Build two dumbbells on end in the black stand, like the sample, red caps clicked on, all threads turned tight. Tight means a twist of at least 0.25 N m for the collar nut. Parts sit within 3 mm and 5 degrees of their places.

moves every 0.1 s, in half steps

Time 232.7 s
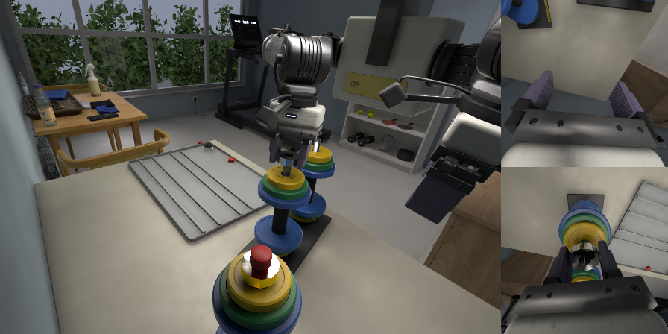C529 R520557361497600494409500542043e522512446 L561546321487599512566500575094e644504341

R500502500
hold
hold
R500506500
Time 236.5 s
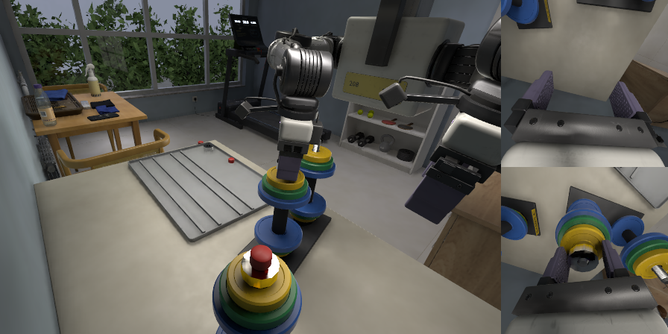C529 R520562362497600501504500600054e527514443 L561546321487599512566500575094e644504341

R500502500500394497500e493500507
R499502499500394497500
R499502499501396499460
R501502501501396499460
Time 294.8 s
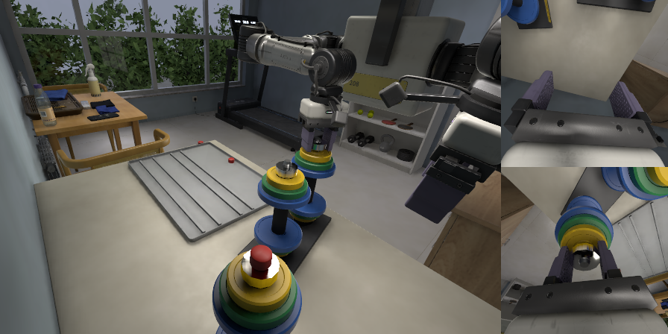C529 R542562392500600500401500488042e503511464 L561546321487599512566500575094e644504341

R500500500500604500500
R500500500500602500500
R500500500500578500500
R500500500500550500500
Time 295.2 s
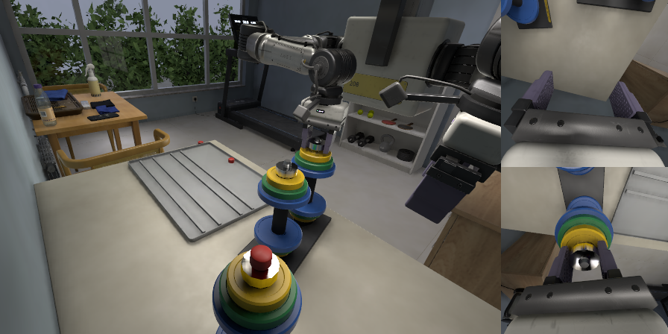C529 R542562392500600500416500555042e503510464 L561546321487599512566500575094e644504341

R500500500500538500500
R500500500500534500500e501490499
R500500500500534500500
R500500500500536500500
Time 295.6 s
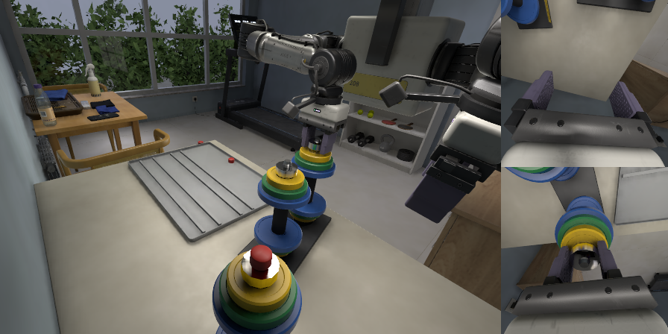C529 R542562392500600500434500576042e503509464 L561546321487599512566500575094e644504341

R500500500500536500500
R500500500501534501500
R500500500501534501500
R499500501500534500500
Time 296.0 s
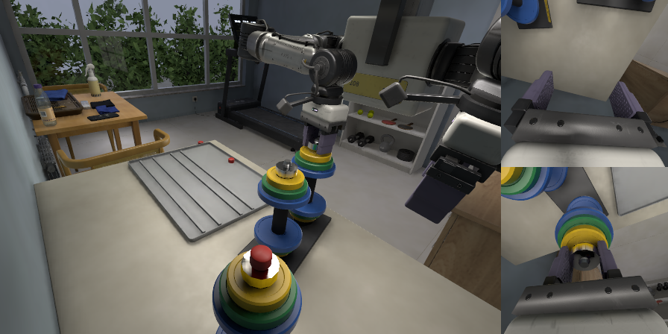C529 R542562392500600500457500590042e503509463 L561546321487599512566500575094e644504341

R500500503500534500500
R501500501501540501500
R500500500501564501500e504488496
R499500501500590500500
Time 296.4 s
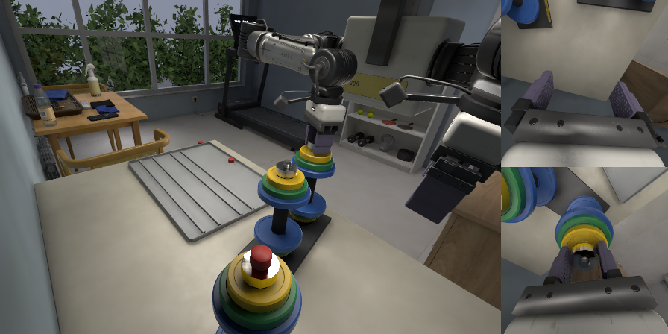C529 R542562392500600500491500600042e503508463 L561546321487599512566500575094e644504341

R500500503500604500500
R500500503501602501500
R500500500503576500500e504492496
R499500501501550499500
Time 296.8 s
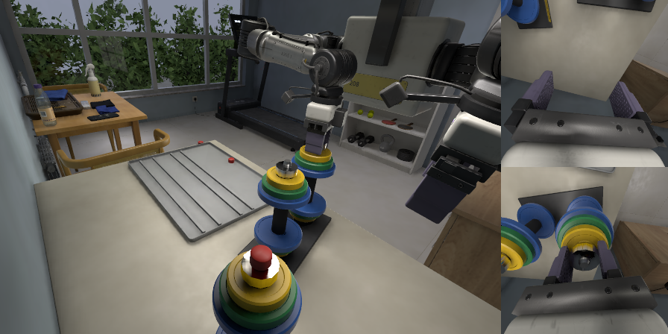C529 R542562392500600500557500582042e504507463 L561546321487599512566500575094e644504341

R500500503500538500500
R500500503500534500500
R501500501503534500500
R501500501501540499500
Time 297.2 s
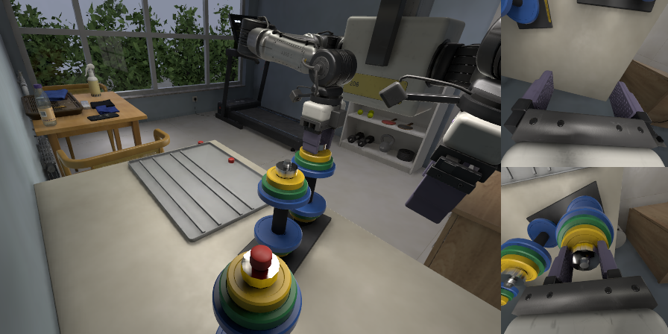C529 R542562392500600500577500564042e504507463 L561546321487599512566500575094e644504341

R500500503501564499500e501492499
R500500503501586499500
R501500501501574499500
R501500501501550499500
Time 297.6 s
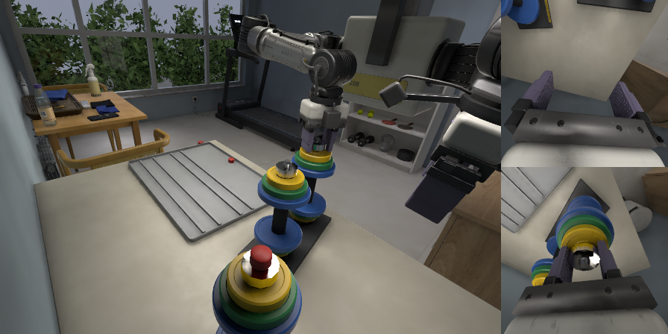C529 R542562392500600500599500517042e504506463 L561546321487599512566500575094e644504341

R501500501501538499500
R500500503501536499500
R500500503501534499500e500490503
R503500503501538499500
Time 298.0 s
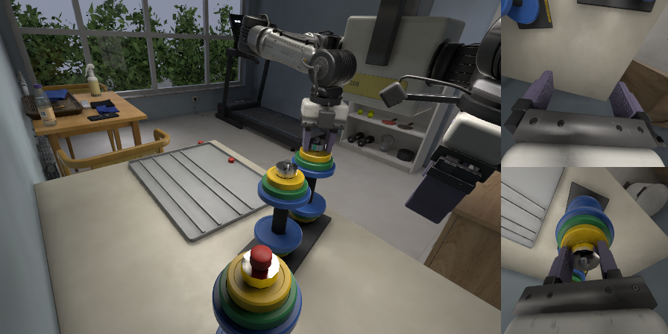C529 R542562392500600500599500489042e504505463 L561546321487599512566500575094e644504341

R503500503501564499500
R501500501501592499500
R501500501501604499500e500490503
R501500501500600500500
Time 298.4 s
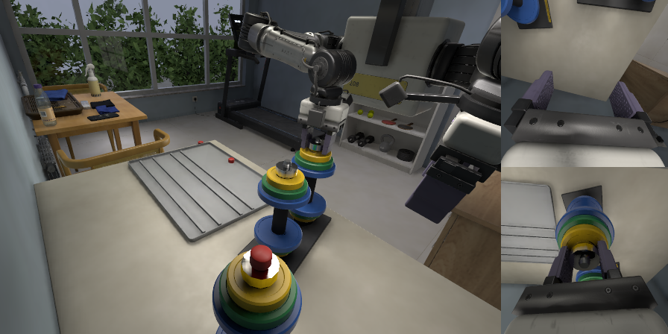C529 R542562392500600500575500434042e504503463 L561546321487599512566500575094e644504341

R501500501500576500500
R501500501500550500500
R501500501500538500500
R501500501500534500500e501490501
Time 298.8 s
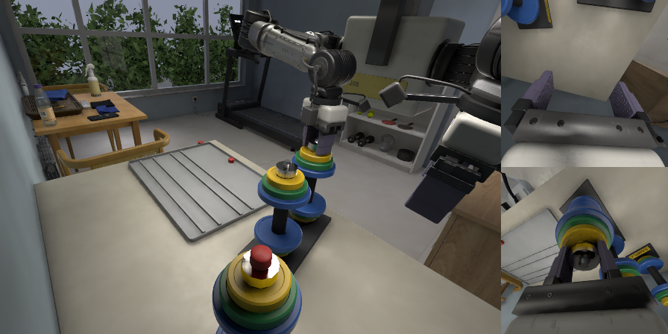C529 R542562392500600500538500408042e504503463 L561546321487599512566500575094e644504341

R501500501500534500500
R501500501500540500500
R501500501500564500500
R501500501500586500512e501488501
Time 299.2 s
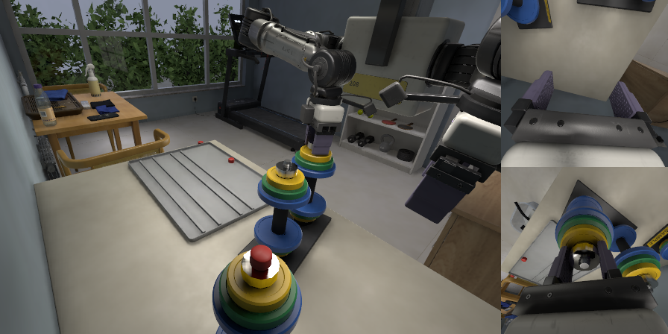C529 R542563392500600500504500400042e505501463 L561546321487599512566500575094e644504341

R501500501500574500500
R501500501500550500500
R503500500500536500500
R503500500500534500500
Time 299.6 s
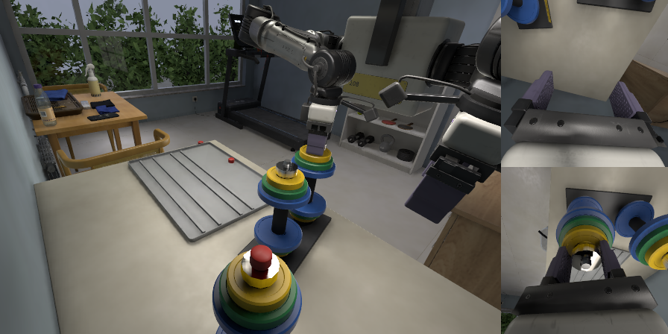C529 R542563392500600500461500408053e505500463 L561546321487599512566500575094e644504341

R500500500500536500500
R497500500500532500500e503488500
R497500500500520500500
hold
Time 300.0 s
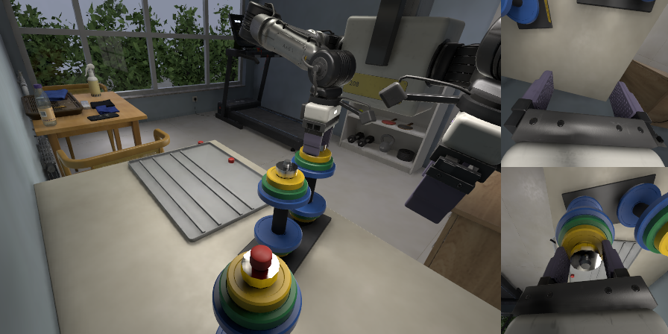C529 R542563392500600500442500419054e506498463 L561546321487599512566500575094e644504341

hold
R501498499500454500500
R501498499500410500500
R500500500500396500500
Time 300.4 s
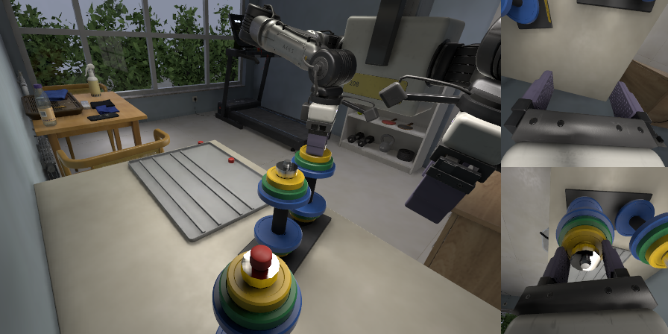C529 R542562392500600500470500404054e505500463 L561546321487599512566500575094e644504341

R499500501500394500500e497512500
R500500500500394500500
R500500500500394500500
R500500500500394500500e497508503
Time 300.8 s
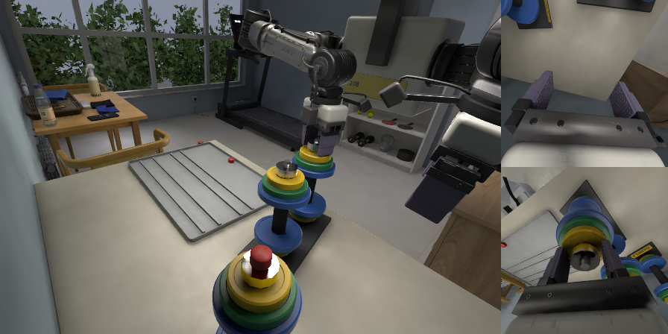C529 R542562392500600500548500412054e504503463 L561546321487599512566500575094e644504341

R500500500500394500500
R500500500500394500500
R500500500500394500500e497508503
R500500500500394500500
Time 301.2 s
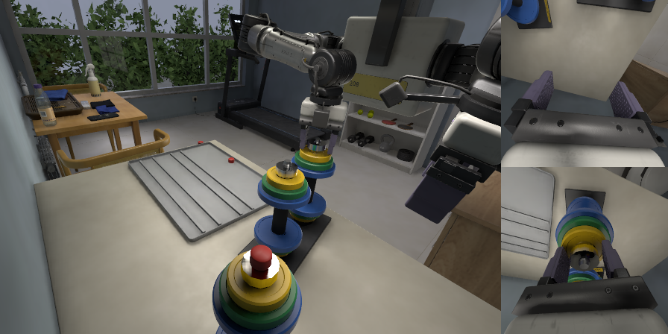C529 R542562392500600500596500473054e504505463 L561546321487599512566500575094e644504341

R500500500500396500500
R500500500500394500500e499504501
R500498500500394500500
R500500500500394500500
